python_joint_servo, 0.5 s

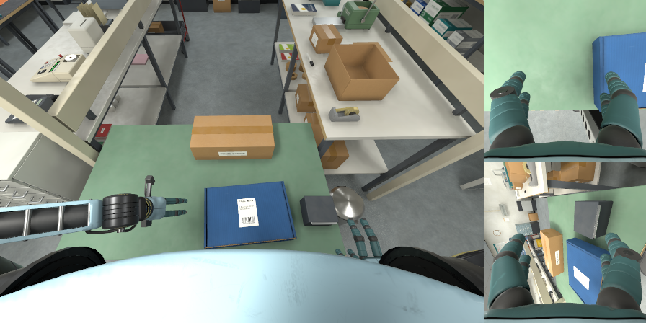R joints -34 90 -73 133 -79 -79 -44, 179 -322 234, 85 0 -53, -53 0 -85, 112, tips 18 -66 131, 19 66 131, -19 66 131, -19 -66 131. L joints 71 83 -125 141 -158 57 -8, 285 265 201, 31 0 -95, 0 -100 0, 112, tips 19 66 131, 19 -66 131, -19 -66 131, -19 66 131. Torso joints 920. Base. Head 0 60. Camera 117 0 803, 50 0 -87, 0 -100 0
right.servo_j([-0.588, 1.572, -1.276, 2.329, -1.385, -1.379, -0.773])
right.gripper.move(0.112)
right.move_thumb(0.018, -0.066, 0.131)
right.move_index(0.019, 0.066, 0.131)
right.move_middle(-0.019, 0.066, 0.131)
right.move_ring(-0.019, -0.066, 0.131)
left.servo_j([1.233, 1.445, -2.177, 2.464, -2.766, 1.003, -0.133])
left.gripper.move(0.112)
left.move_thumb(0.019, 0.066, 0.131)
left.move_index(0.019, -0.066, 0.131)
left.move_middle(-0.019, -0.066, 0.131)
left.move_ring(-0.019, 0.066, 0.131)
torso.move(0.920)
base.move(0.000, 0.000, 0.000)
head.move(0.000, 1.050)

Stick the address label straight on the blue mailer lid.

left.servo_j([1.231, 1.459, -2.179, 2.464, -2.771, 0.998, -0.141])
head.move(-0.002, 1.049)
